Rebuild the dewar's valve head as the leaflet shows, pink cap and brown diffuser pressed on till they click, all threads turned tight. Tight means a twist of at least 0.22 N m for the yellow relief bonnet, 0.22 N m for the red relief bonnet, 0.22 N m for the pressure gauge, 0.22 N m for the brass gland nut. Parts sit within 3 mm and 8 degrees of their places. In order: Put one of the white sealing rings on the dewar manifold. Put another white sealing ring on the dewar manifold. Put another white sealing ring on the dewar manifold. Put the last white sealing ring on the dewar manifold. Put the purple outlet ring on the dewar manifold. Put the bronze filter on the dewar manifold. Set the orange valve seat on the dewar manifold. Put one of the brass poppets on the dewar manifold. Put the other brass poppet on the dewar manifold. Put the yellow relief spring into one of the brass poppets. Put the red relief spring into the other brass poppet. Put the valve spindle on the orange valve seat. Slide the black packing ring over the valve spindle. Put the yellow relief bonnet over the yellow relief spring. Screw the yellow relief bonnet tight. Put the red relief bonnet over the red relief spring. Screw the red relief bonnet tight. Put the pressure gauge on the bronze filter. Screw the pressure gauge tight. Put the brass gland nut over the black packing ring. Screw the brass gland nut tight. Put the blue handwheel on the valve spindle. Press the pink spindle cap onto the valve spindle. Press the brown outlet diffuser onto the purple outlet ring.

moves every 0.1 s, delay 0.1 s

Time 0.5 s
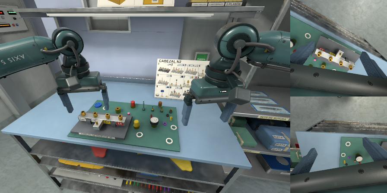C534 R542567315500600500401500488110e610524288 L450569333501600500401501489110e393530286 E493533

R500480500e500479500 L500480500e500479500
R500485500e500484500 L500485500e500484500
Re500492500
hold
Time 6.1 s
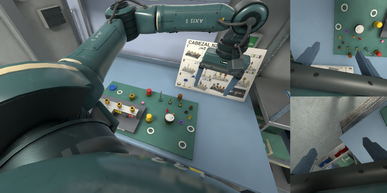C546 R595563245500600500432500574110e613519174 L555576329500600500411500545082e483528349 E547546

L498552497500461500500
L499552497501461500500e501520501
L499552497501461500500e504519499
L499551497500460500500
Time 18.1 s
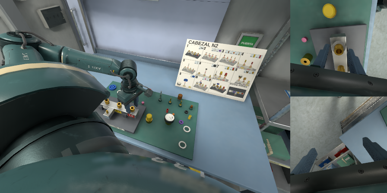C546 R595563245500600500432500574110e613518174 L483617343500600500437500423048e412541334 E547546

L485486529
L479496540
L476505547
L475511548
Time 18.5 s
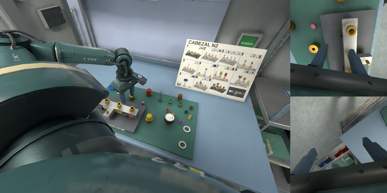C546 R595563245500600500432500574110e613518174 L476612357500600500437500423049e409540331 E547546

L476516546
L476520546
L476523545
L477523543
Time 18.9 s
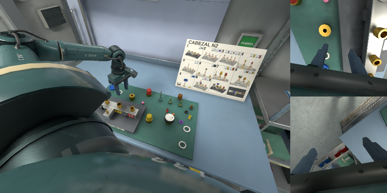C546 R595563245500600500432500574110e613518174 L466619376501600499437500423049e410540332 E547546

L480521537
L484518531
L490516520501500501500
L495513510
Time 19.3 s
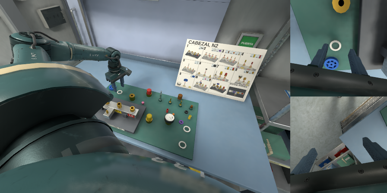C546 R595563245500600500432500574110e613518174 L459628391501600500437500423049e416542337 E547546

L498508504e504499504
Le501498502
hold
hold
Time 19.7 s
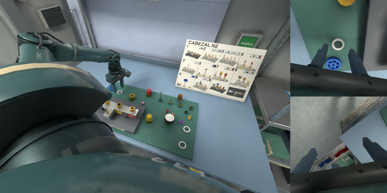C546 R595563245500600500432500574110e613518174 L458631393500600500437500423049e419543339 E547546

hold
L501505500
L501510500
L501514500
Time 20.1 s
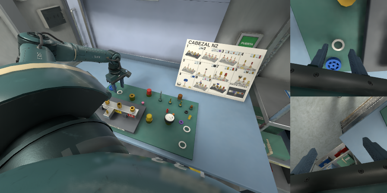C546 R595563245500600500432500574110e613519174 L458632393500600500437500423049e419543339 E547546

L501514501
L501512500
L501509500
hold
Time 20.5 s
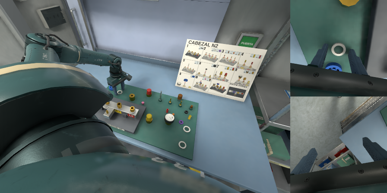C546 R595563245500600500432500574110e613519174 L459637393500600500437500423049e421544340 E547546

L500501500
L500500500500500500476
hold
hold
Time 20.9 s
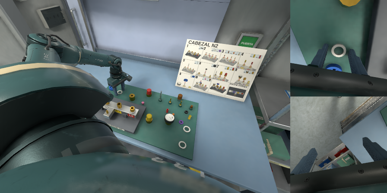C546 R595563245500600500432500574110e613519174 L459638393500600500437500423044e422545341 E547546

hold
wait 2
L500499500
L500493499500500500490
L501485495
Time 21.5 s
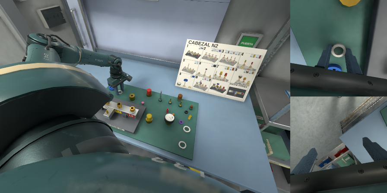C546 R595563245500600500432500574110e613519174 L459638393500600500437500423033e422545341 E547546

L503478484
L506473472
L508472463
L509472458
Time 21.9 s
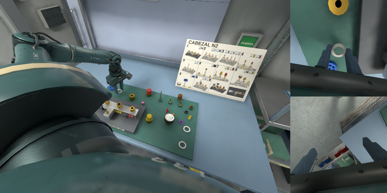C546 R595563245500600500432500574110e613519174 L460630387500600500437500423033e415542336 E547546

L509472457
Re500500500 L510472457499500499500e479500479
L510475456
L510479456
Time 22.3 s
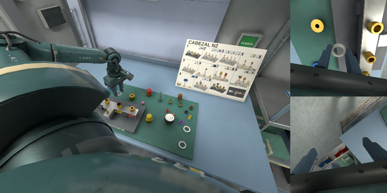C546 R595563245500600499432500574110e613519174 L464618369500600501437500423033e405540327 E547546

L508486460
L507493466
L505501477
L503507488
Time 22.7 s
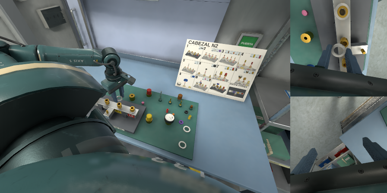C546 R595563245500600500432500574110e613519174 L467611352500600500437500423033e400540321 E547546

L501507496
hold
hold
hold
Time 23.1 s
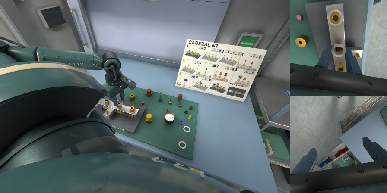C546 R595563245500600500432500574110e613519174 L468613349500600500437500423033e400540321 E547546

L500503500
L499505501
L498506501
L497506501
L498505501
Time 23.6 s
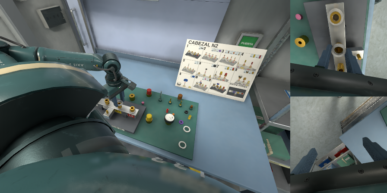C546 R595563245500600500432500574110e613519174 L467615349500600500437500423033e401539322 E547546

L499504500
L499503500
hold
hold
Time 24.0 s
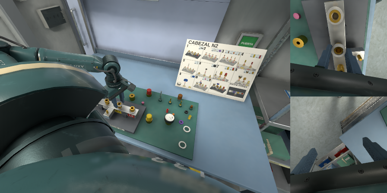C546 R595563245500600500432500574110e613519174 L467617349500600500437500423033e401539322 E547546

hold
L501505500
L501510500
L500512500
L500510500500500500510
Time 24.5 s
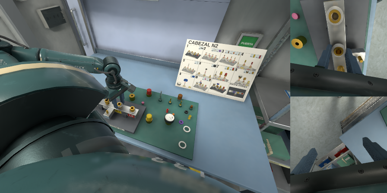C546 R595563245500600500432500574110e613519174 L467619349500600500437500423033e401539323 E547546

hold
hold
L500500500
L500499500
L500491500
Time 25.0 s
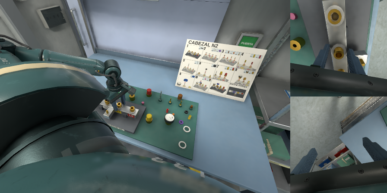C546 R595563245500600500432500574110e613519174 L467621349500600500437500423043e402539323 E547546

L501483499500500500506
L508479495
L517479491
L532486483
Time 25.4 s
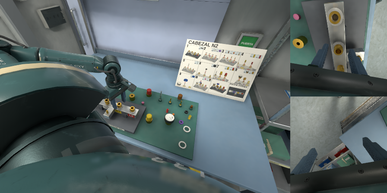C546 R595563245500600500432500574110e613519174 L468616349500600500437500423049e401539322 E547546

L543496476
L549503472
L550506471
L549509472e550505537
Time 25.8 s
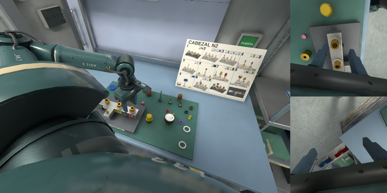C546 R595563245500600500432500574110e613519174 L484613340500600500437500423049e411540333 E547546

L549512472e556504534
L549514473
L548515472
L548514472500500499500
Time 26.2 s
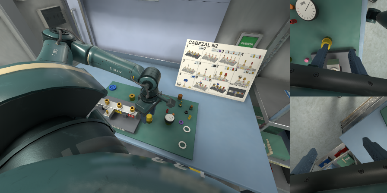C546 R595563245500600499432501574110e613519174 L504617328499600500437499423049e435543347 E547546

L548514472
L549515472e565513504
L548515473e561512499
L542514475e554512494
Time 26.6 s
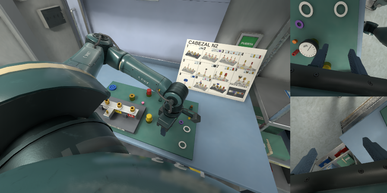C546 R595563245500600500432501574110e613519174 L524623316499600500437499423049e462549352 E547546

L535512479
L523512487
L512511493
L504507498
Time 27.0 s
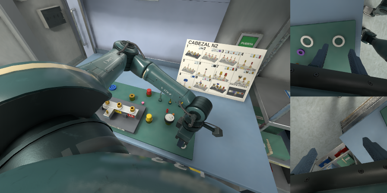C546 R595563245500600500432500574110e613519174 L539629307499600500437499423049e481554349 E547546

hold
hold
hold
L500505500
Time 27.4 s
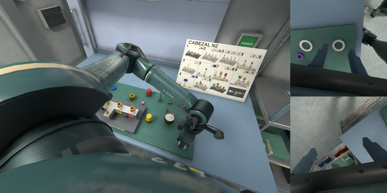C546 R595563245500600500432500574110e613519174 L540631307500600500437500423049e482555349 E547546

L500510500
L499514500
L499514501
L500511500
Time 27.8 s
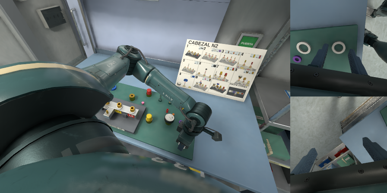C546 R595563245500600500432500574110e613519174 L540635307500600500437500423049e482557348 E547546

L500508500
L500504500
hold
hold
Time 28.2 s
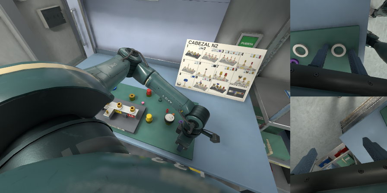C546 R595563245500600500432500574110e613519174 L540638307500600500437500423049e482558348 E547546

L500500500501500500477
hold
L500500500500500500500
hold
L500500500
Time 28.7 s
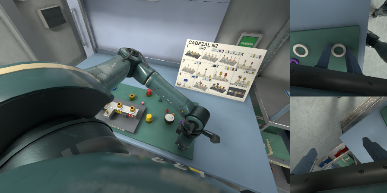C546 R595563245500600500432500574110e613519174 L540638307500600500437500423033e483558348 E547546

hold
L499496500
L496488502500500500490
L487482508
L473479515
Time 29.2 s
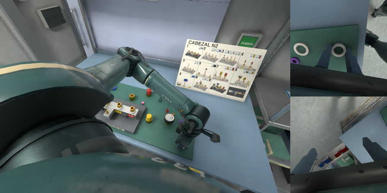C546 R595563245500600500432500574110e613519174 L539636307500600500437500423033e482557348 E547546

L461479521
L455479525
L453480525
L453480525e439479497
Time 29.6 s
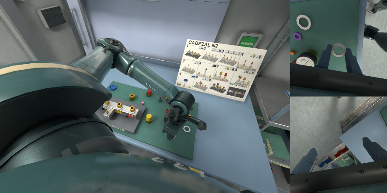C546 R595563245500600500432500574110e613519174 L525627315501600500437500423032e463551352 E547546

L453481525
L453481526
L452481526
L452482526
